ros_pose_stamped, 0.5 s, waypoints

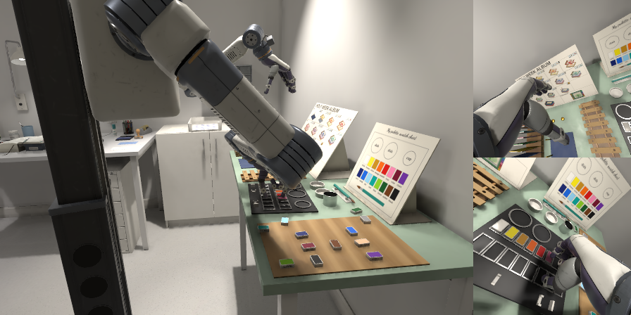R 421 15 35, 1 0 -100, 94 -34 1, 25, tips 14 19 124, 16 75 126, 6 44 74, -10 40 66, -22 39 60. L 569 258 348, 0 0 -100, -100 0 0, 96, tips 15 12 123, 21 -106 124, 4 -106 125, -13 -107 122, -28 -104 102. Base. Camera 36 -726 398, 32 91 -28, 94 -34 -3
right_pose: {position: {x: 0.4208, y: 0.0153, z: 0.0349}, orientation: {x: 0.818, y: 0.575, z: 0.004, w: 0.005}}
right_gripper: {position: 0.0255}
right_thumb: {thumb_x: 0.0144, thumb_y: 0.0190, thumb_z: 0.1241}
right_index: {index_x: 0.0156, index_y: 0.0755, index_z: 0.1265}
right_middle: {middle_x: 0.0063, middle_y: 0.0435, middle_z: 0.0742}
right_ring: {ring_x: -0.0100, ring_y: 0.0399, ring_z: 0.0659}
right_little: {little_x: -0.0215, little_y: 0.0391, little_z: 0.0595}
left_pose: {position: {x: 0.5688, y: 0.2578, z: 0.3479}, orientation: {x: -0.707, y: 0.707, z: 0.000, w: 0.000}}
left_gripper: {position: 0.0960}
left_thumb: {thumb_x: 0.0150, thumb_y: 0.0120, thumb_z: 0.1231}
left_index: {index_x: 0.0211, index_y: -0.1056, index_z: 0.1242}
left_middle: {middle_x: 0.0040, middle_y: -0.1062, middle_z: 0.1253}
left_ring: {ring_x: -0.0126, ring_y: -0.1069, ring_z: 0.1215}
left_little: {little_x: -0.0282, little_y: -0.1044, little_z: 0.1022}
base: {forward: 0.0000, left: 0.0000, turn_left: 0.000}

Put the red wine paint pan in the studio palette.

right_pose: {position: {x: 0.3883, y: -0.1807, z: 0.0527}, orientation: {x: 0.786, y: 0.618, z: 0.001, w: 0.002}}
right_gripper: {position: 0.0251}
right_thumb: {thumb_x: 0.0145, thumb_y: 0.0189, thumb_z: 0.1242}
right_index: {index_x: 0.0148, index_y: 0.0745, index_z: 0.1255}
right_middle: {middle_x: 0.0062, middle_y: 0.0440, middle_z: 0.0737}
right_ring: {ring_x: -0.0100, ring_y: 0.0400, ring_z: 0.0658}
right_little: {little_x: -0.0212, little_y: 0.0391, little_z: 0.0593}
left_pose: {position: {x: 0.5692, y: 0.2578, z: 0.3483}, orientation: {x: -0.707, y: 0.707, z: 0.000, w: 0.000}}
